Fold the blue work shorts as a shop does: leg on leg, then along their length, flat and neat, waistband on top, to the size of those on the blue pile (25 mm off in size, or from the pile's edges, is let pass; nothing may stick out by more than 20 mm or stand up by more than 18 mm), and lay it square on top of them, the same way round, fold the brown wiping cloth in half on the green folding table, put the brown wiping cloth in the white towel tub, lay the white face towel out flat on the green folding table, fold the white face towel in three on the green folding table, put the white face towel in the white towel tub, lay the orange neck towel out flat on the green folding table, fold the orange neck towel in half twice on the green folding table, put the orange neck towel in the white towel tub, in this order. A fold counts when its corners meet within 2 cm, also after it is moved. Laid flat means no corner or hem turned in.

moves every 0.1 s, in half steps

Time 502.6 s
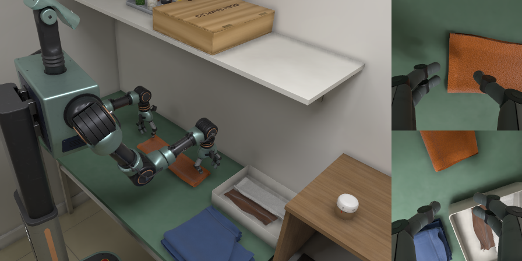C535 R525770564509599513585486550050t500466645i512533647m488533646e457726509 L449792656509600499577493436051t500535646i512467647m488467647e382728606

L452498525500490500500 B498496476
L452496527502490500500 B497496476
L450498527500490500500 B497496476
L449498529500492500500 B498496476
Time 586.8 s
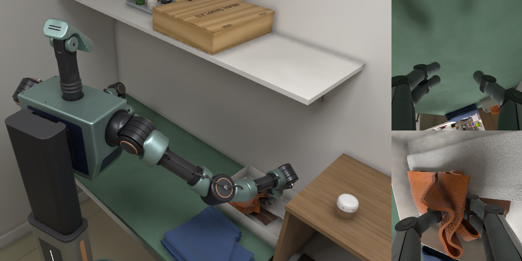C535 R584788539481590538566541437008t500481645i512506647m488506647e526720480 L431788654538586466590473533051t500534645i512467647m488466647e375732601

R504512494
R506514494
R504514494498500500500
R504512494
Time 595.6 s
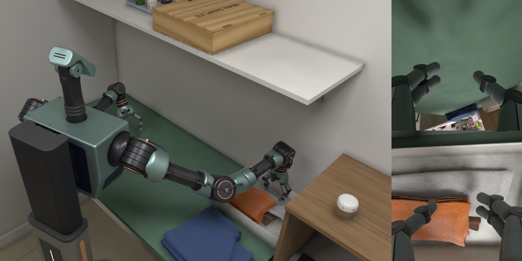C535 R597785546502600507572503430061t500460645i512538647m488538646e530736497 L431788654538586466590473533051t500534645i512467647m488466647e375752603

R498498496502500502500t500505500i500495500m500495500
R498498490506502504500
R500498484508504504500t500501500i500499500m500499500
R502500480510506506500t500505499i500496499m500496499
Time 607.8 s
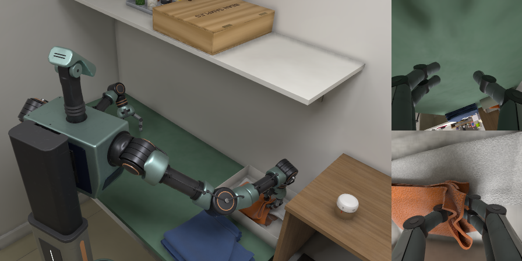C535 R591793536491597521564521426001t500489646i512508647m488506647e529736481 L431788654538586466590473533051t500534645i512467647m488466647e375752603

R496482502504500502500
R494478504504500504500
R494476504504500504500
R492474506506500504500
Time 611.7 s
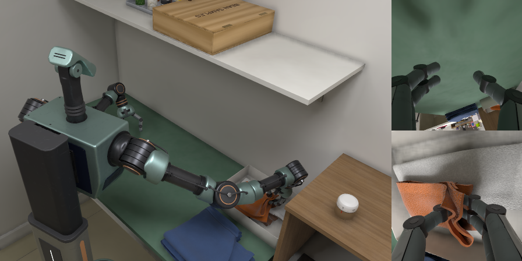C535 R593788537481594530566535433001t500489646i512508647m488506647e532732486 L431788654538586466590473533051t500534645i512467647m488466647e375752603

R496498498498500498500
hold
R498502498498500496500
R498506500496500496500
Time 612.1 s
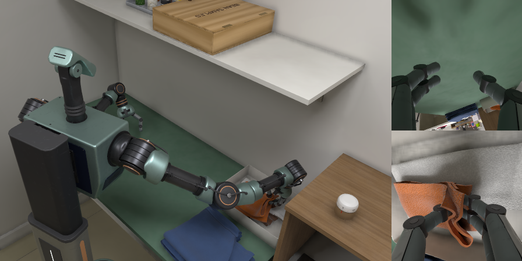C535 R593789537483595528566532432001t500489646i512508647m488506647e532733485 L431788654538586466590473533051t500534645i512467647m488466647e375752603

R496506500496500496500
R496504500496500496500
R496502498496500496500
R496502500
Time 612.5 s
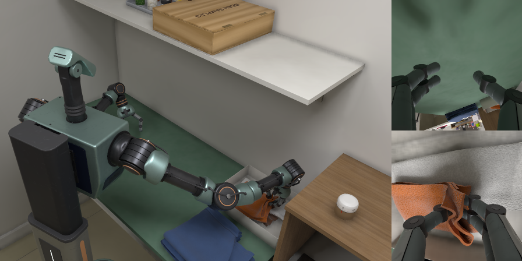C535 R593790537485596525567528431001t500489646i512508648m488506647e531734485 L431788654538586466590473533051t500534645i512467647m488466647e375752603

R496500500498500498500
hold
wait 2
Rt500516492i500486493m500488494
Rt500507496i500496496m500498497
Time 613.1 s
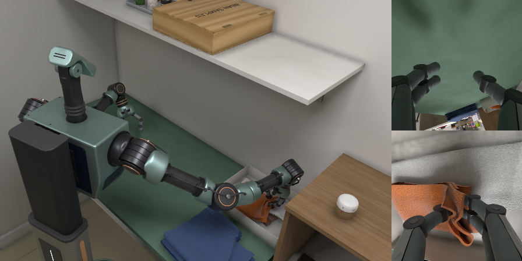C535 R593791537486596524567528431001t500489646i512508648m488506647e531734485 L431788654538586466590473533051t500534645i512467647m488466647e375752603

Rt500496499i500506499m500509499
Rt500491500i500510499m500512500
Rt500490500i500509499m500512500
Rt500492501i500507500
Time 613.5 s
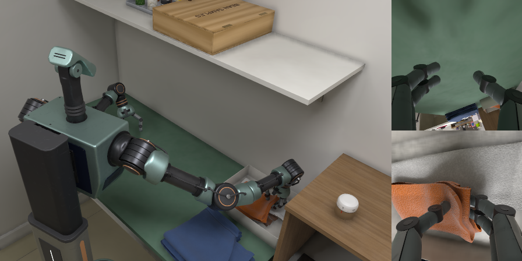C535 R593791537486596524567528431020t500481645i512518646m488518646e531734485 L431788654538586466590473533051t500534645i512467647m488466647e375752603

Rt500498500i500502500m500503500
hold
R498496498m500499500
R500496496t500501500
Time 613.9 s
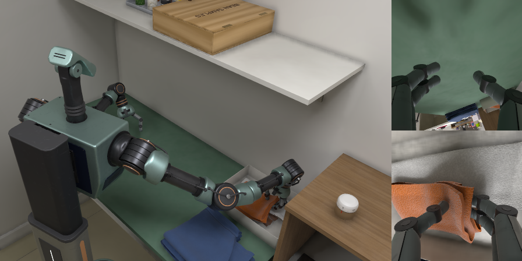C535 R593791537486596524567528431022t500480645i512519646m488519646e531734485 L431788654538586466590473533051t500534645i512467647m488466647e375752603

R502498494
R502498494
R500496494
R500496494
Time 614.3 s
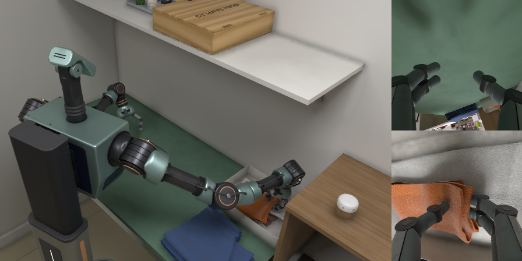C535 R594791536486596525567528431021t500480645i512519646m488519646e531733485 L431788654538586466590473533051t500534645i512467647m488466647e375752603

R500498494
R502498496
R500496496
hold
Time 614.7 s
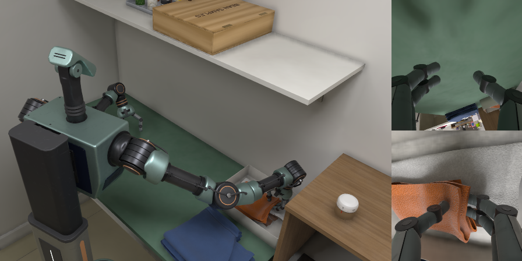C535 R595791535486596525567528431021t500480645i512519646m488519646e531733486 L431788654538586466590473533051t500534645i512467647m488466647e375752603

hold
hold
R498494498t500505500i500496500m500496500
R496490500
Rt500505500i500496500m500496500
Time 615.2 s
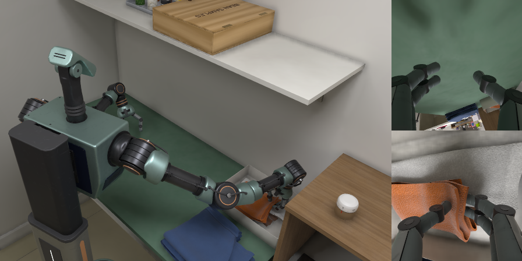C535 R595790535486596524567527431014t500484645i512516646m488516646e532733486 L431788654538586466590473533051t500534645i512467647m488466647e375752603

R492494502t500505500i500496500m500496500
R492496504t500505500i500496500m500496500
R492496504t500505500i500496500m500496500
R492496504t500505500i500496500m500496500
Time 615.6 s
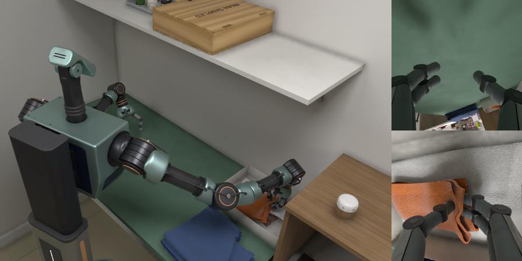C535 R594790536486596524567527431005t500489646i512512646m488512646e531733485 L431788654538586466590473533051t500534645i512467647m488466647e375752603

R492496504t500505500i500496500m500495500
R492496504t500505500i500495500m500495500
R490498504t500506499i500495500m500495500
Rt500503499i500494500m500494500
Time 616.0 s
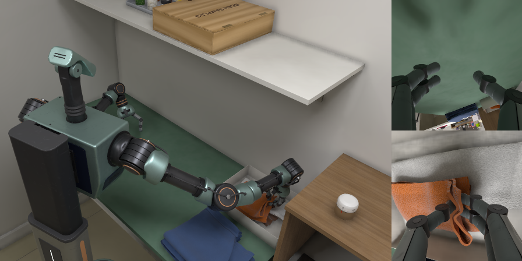C535 R593790537486596524567527431001t500491647i512510648m488509648e531734484 L431788654538586466590473533051t500534645i512467647m488466647e375752603

Ri500493499m500493499
Ri500492499m500492499
Ri500494498m500494498
Rt500512495i500492496m500492496
Rt500519492i500488494m500487494
Rt500523488i500484492m500484492
hold
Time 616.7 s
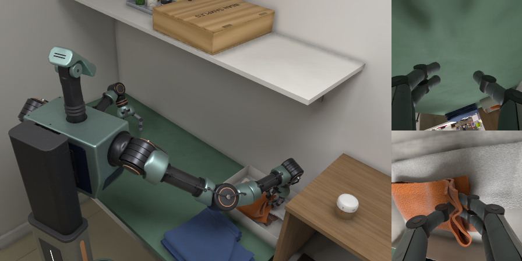C535 R593790537486596524567527431000t500491647i512506647m488506648e531734484 L431788654538586466590473533051t500534645i512467647m488466647e375752603

Rt500521489
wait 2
R494490500502500500500
R492484502504500502500
R490478504504500504500
R486470508506500506500
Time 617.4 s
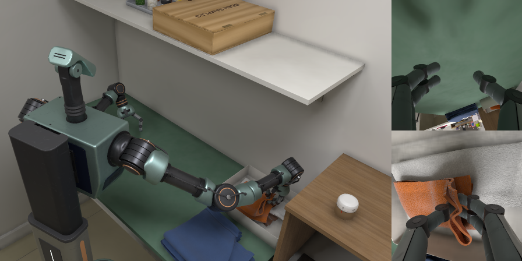C535 R592787538484595526567530432000t500491647i512506647m488506648e531733483 L431788654538586466590473533051t500534645i512467647m488466647e375752603

R484466510506500506500
R482462512506500506500
R482462512508500506500
R480464512508500506500
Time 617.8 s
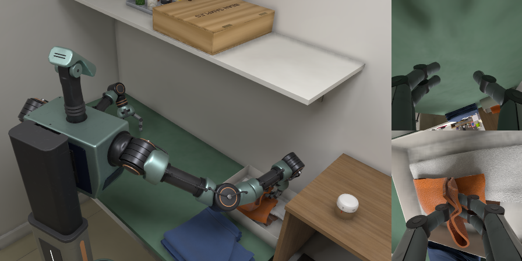C535 R589780541480593531565536433000t500491647i512506647m488506647e532731481 L431788654538586466590473533051t500534645i512467647m488466647e375752603

R480464512508500508500
R480464512508500508500
R478464516506498506500
R476466516506498506500
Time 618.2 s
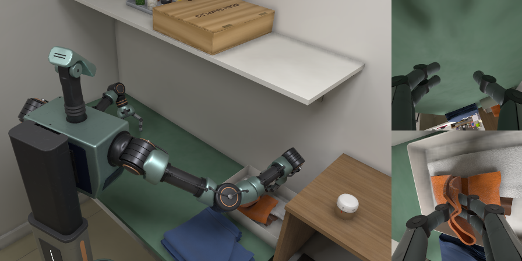C535 R584772544475590536563543436000t500491647i512506647m488506647e533730480 L431788654538586466590473533051t500534645i512467647m488466647e375752603

R476466518508500508500
R476466516508500508500
R476466516506498506500
R478466514506498506500
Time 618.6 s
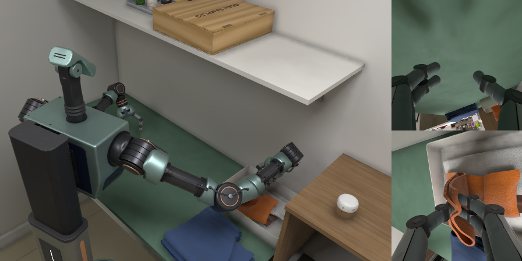C535 R580767548471587540561549438000t500491647i512506647m488506647e533729479 L431788654538586466590473533051t500534645i512467647m488466647e375752603

R480464514508498506500
R484464510508500506500
R486462508508500506500
R486462506506500506500
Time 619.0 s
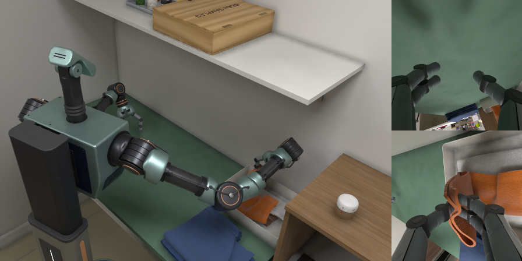C535 R577758551466583544559556442000t500491647i512506647m488506647e534727479 L431788654538586466590473533051t500534645i512467647m488466647e375752603

R488460506506500506500
R490458504506500506500
R492460502506500506500
R492464500506500506500
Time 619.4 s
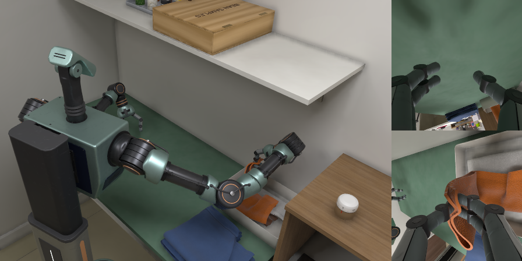C535 R575750552462579548556561444000t500491647i512506647m488506647e535725479 L431788654538586466590473533051t500534645i512467647m488466647e375752603

R494474500504500504500
R494480500
R496490500502500502500
R496494498
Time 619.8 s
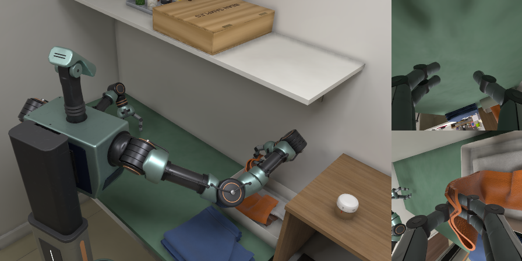C535 R574746552460577549555563445000t500491647i512506647m488506647e535723479 L431788654538586466590473533051t500534645i512467647m488466647e375752603

hold
hold
hold
hold
